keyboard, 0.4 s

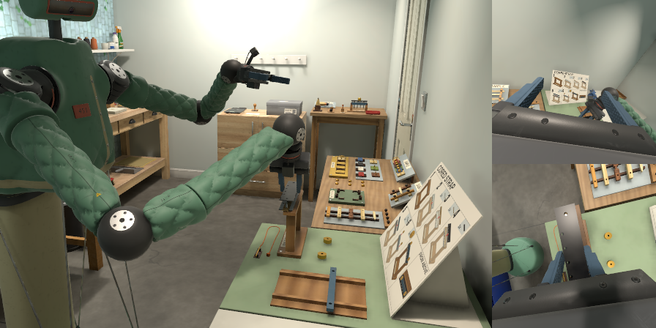R 136 417 1214, 9 92 38, 97 0 -23, 38. L 102 120 1476, 73 7 -68, -66 -16 -73, 110. Base. Camera 597, 0 27 96, 100 -1 0

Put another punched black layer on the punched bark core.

R> a1 f9 x10
